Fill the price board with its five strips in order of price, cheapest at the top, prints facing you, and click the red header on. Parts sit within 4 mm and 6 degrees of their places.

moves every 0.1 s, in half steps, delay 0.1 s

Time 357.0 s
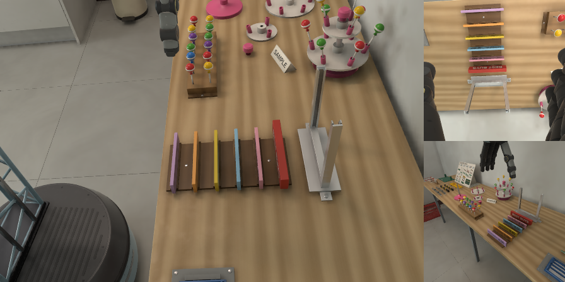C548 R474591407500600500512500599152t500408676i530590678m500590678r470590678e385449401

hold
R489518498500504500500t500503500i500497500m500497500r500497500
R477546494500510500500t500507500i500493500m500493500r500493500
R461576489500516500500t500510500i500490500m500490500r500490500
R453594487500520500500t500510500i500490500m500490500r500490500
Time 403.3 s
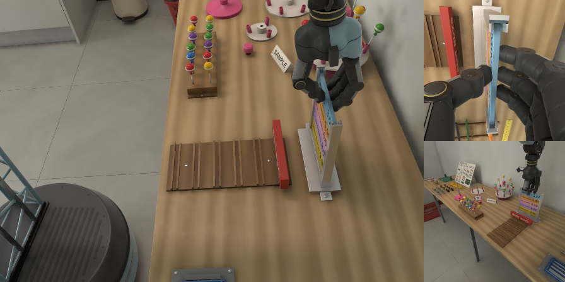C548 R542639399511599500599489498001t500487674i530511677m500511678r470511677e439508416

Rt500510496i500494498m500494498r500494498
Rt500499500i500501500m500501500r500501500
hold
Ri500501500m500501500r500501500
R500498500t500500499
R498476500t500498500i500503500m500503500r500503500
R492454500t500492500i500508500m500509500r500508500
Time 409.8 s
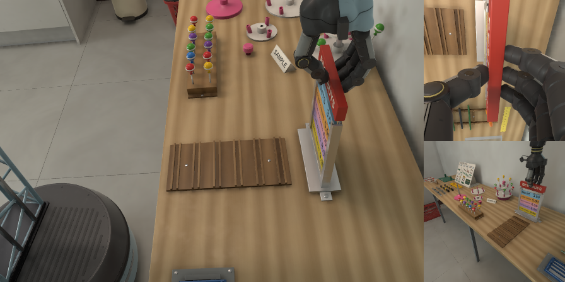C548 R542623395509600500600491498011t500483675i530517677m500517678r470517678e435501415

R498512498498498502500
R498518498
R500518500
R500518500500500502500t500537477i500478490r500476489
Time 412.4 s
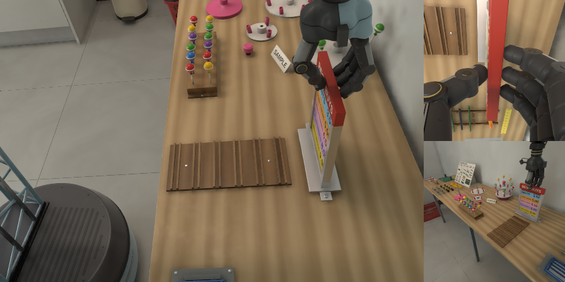C548 R542627395507600500600493499017t500479675i530519678m500519678r470519678e436503414

R498470500502500498500t500485500i500513500m500513500r500513500
R494444499t500486501i500513501m500513501r500513501
R467428500500502498500t500487500i500512500m500512500r500511500
R437434502500502498500t500488500i500512500m500511500r500511500e450414516
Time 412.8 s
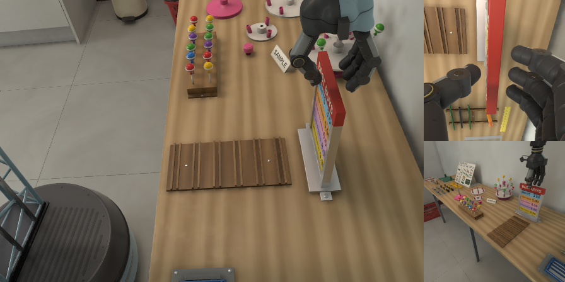C548 R541621395508600500600492499040t500467675i530531678m500531678r470531678e434500414

R411450503t500488500i500512500m500511500r500511500
R394466502i500507500
R388480501r500505500
R394482502i500501500
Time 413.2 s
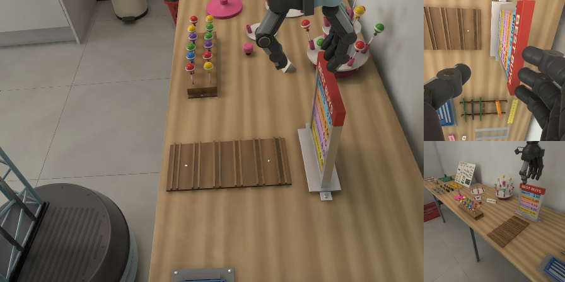C548 R526611395510599500599490498065t500455675i530544678m500544678r470543678e423481416

R415484502
R439490501
R470496502
hold
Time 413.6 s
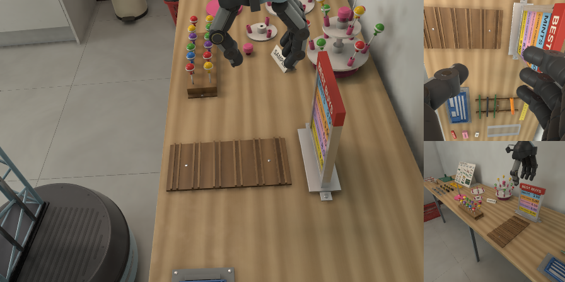C548 R508608395510599500599490498069t500453675i530545678m500545678r470545678e412469417

hold
hold
hold
hold
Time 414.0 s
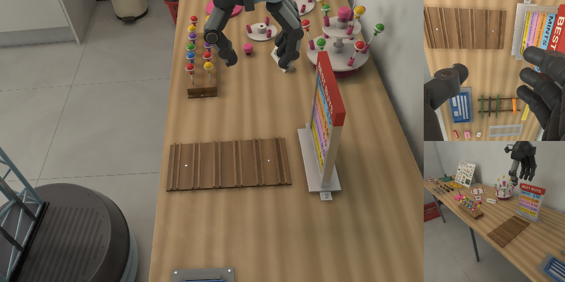C548 R507608396509600500600491498069t500453675i530545678m500545678r470545678e411468417

hold
hold
hold
hold
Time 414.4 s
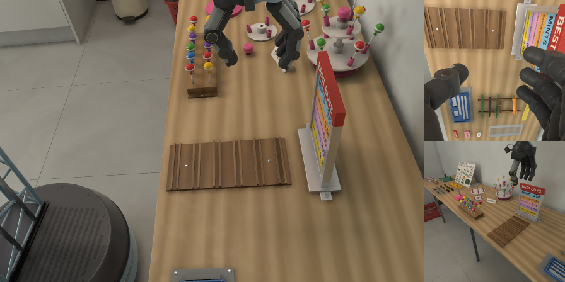C548 R507608396509600500600491498069t500453675i530545678m500545678r470545678e411468417

hold
hold
hold
hold
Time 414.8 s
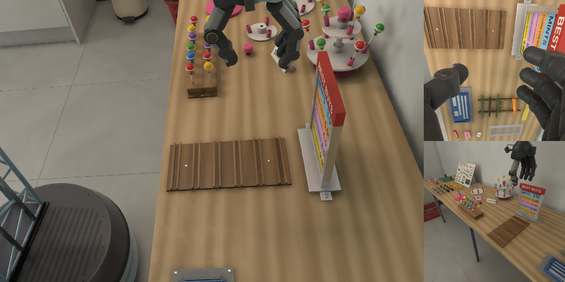C548 R507608396509600500600491498069t500453675i530545678m500545678r470545678e411468417

done
